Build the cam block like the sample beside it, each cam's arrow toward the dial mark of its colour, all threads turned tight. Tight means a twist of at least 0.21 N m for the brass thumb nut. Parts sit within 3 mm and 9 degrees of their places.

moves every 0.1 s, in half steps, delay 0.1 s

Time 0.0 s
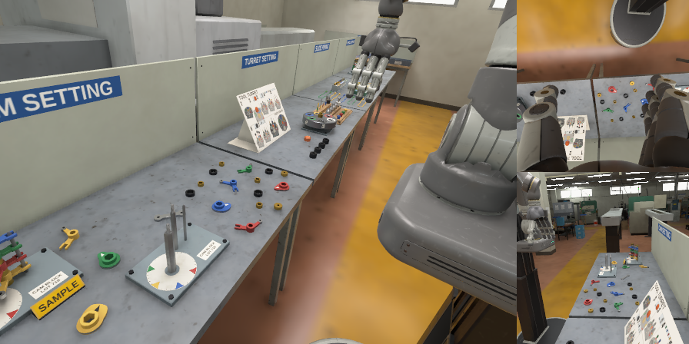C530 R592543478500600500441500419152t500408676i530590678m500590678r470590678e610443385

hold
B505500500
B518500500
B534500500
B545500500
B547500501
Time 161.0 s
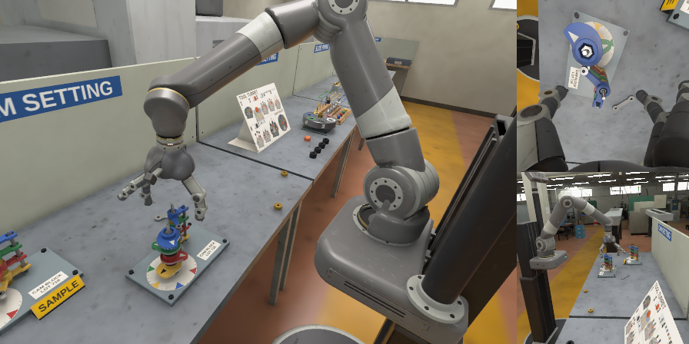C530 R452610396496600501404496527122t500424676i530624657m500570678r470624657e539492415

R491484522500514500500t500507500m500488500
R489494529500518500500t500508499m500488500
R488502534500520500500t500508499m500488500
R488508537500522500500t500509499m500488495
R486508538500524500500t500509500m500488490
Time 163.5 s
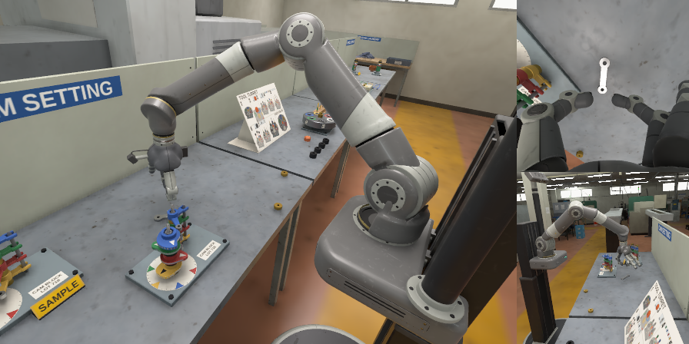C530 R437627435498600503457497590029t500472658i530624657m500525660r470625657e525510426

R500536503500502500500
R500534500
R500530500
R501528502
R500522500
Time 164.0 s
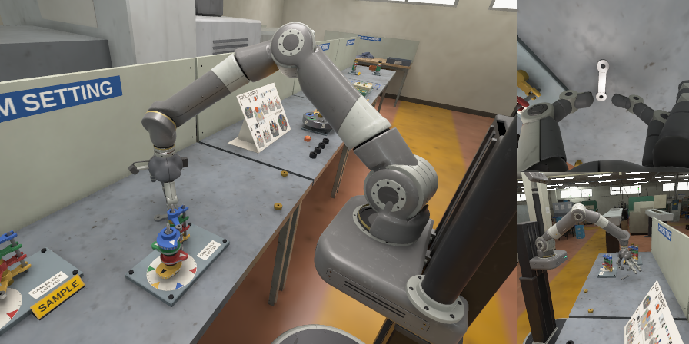C530 R437637436499600503458497591029t500473658i530624657m500525660r470625657e521515428

R500518500
R500514500
R500510500e500506507
Re502504506
hold
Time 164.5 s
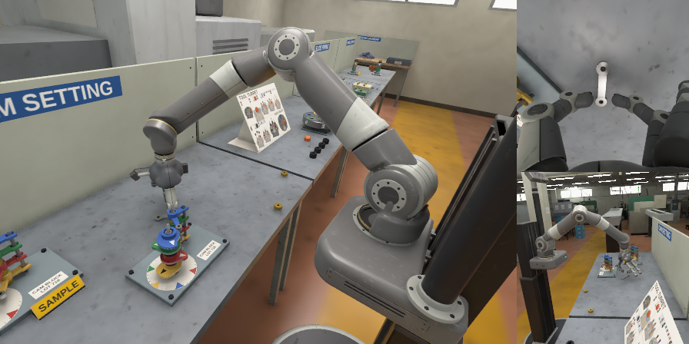C530 R437642436499600503458497591029t500473658i530624657m500525660r470625657e520518429

hold
hold
R500516500
R500532500
R500540500
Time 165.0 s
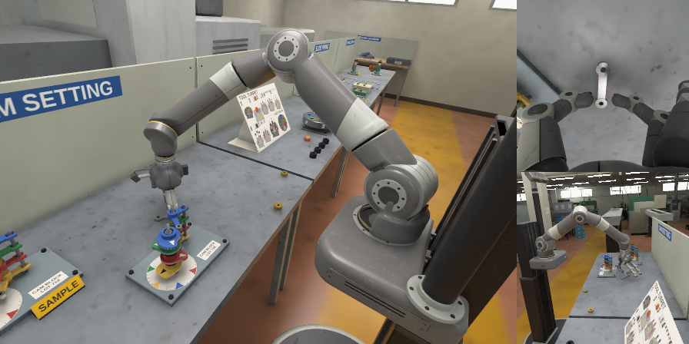C530 R437644436499600503458497591029t500473658i530624657m500525660r470625657e519519429

R500538500
R502530499
R500522497
R500510500
hold
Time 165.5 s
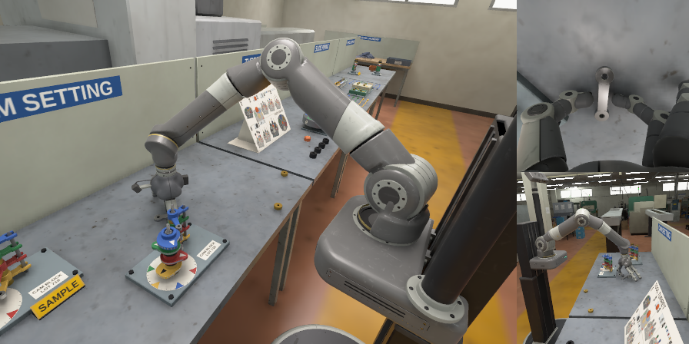C530 R437652435499600503458497591029t500473658i530624657m500525660r470625657e516523430

Rt500504500m500496500
R500500500t500505500m500495500
Rm500495500
Rt500504500m500495500
Rt500503500m500495500
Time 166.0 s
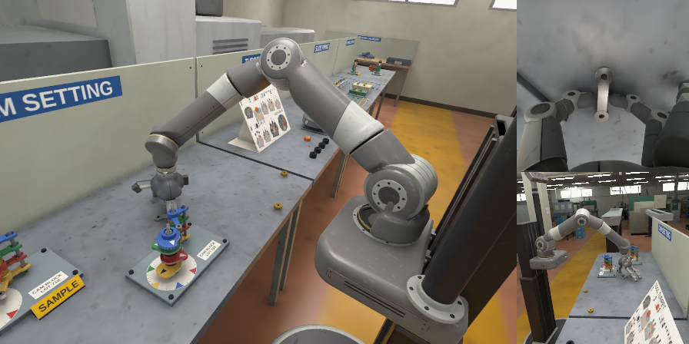C530 R437652436499600503458497591020t500477658i530624657m500520660r470625657e516524430

Rt500503500m500495500
Rt500503500m500500499
Rt500500499m500498499
Rt500501498i500498502m500495497r500497502
Rt500503498i500493506m500491496r500493506
Rt500504498m500491496r500493506
Rt500505498i500492506m500491496r500492506
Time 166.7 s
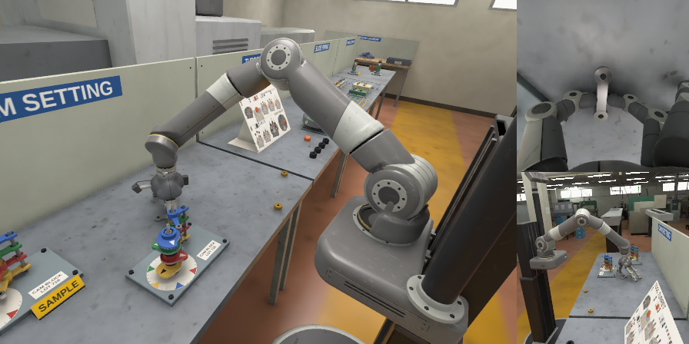C530 R437652436499600503458497591013t500479657i530622659m500516660r470622659e516524430

Ri500492506r500492506
Rt500506498i500492506m500492497r500492506
Ri500492505r500492505
Ri500492505r500492505
R502498499500500500500t500506497i500492505m500491496r500492505
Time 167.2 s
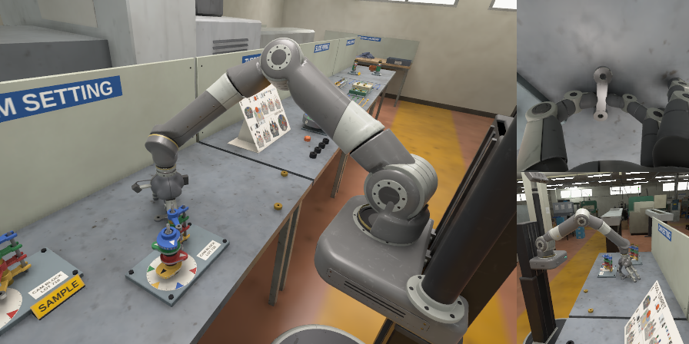C530 R437652436498600503458496591012t500480658i530612667m500515660r470612667e516523430

R502494499t500503499i500492505m500495498r500492505
R502492499
R500488500i500499501r500499501
R500484500t500504498m500494497
R500486500t500505498i500499500m500493497r500499500
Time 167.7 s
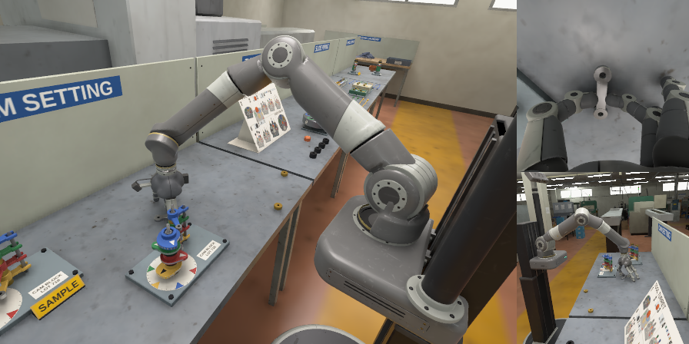C530 R437650435498600504458496591010t500480658i530604672m500514660r470604672e517522430

Rt500506497i500499500m500492496r500499500
Ri500498501m500491496r500498501
Rt500507496i500495503r500495503
R500494500i500494503r500494503
R500472500
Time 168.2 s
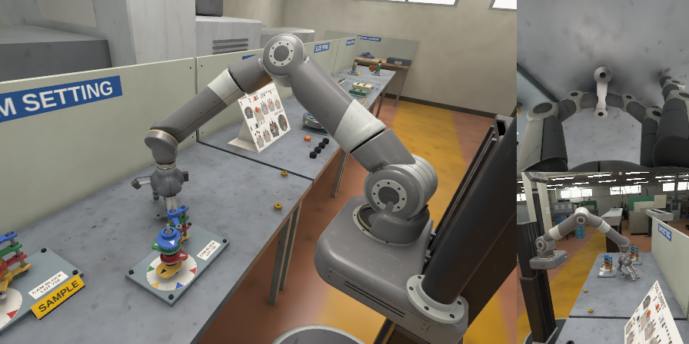C530 R437649435498600503458496591010t500480658i530603673m500514661r470602673e518521430

R500448497e519474498
R504420489500492500500t500506497i500497501r500497501
R509404478500482500500
R512398460500470500500
R518404441499458498500
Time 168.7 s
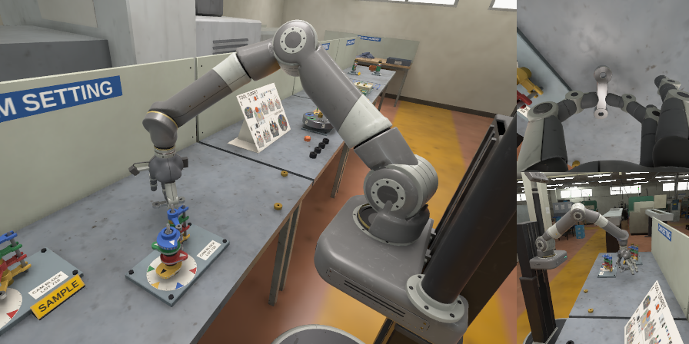C530 R438633433498600503452496588010t500481658i530596676m500514661r470596676e524512427

R522416427499448498500
R527428416499438498500e540456477
R529434410500434497500e537462476
R530436411500434497500e535464476
R529438410499432498500
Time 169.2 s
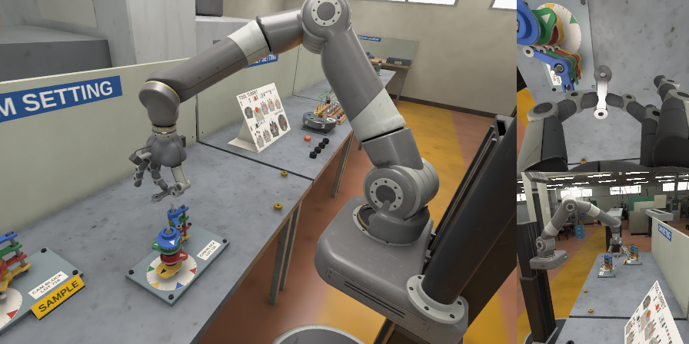C530 R444610413496600502415496552010t500481658i530595676m500514661r470595676e535498420

R527442411499432498500i500499500m500490494
R527468414499436498500
R524498423499444498500
R513526452499464498500
R504540482499486498500
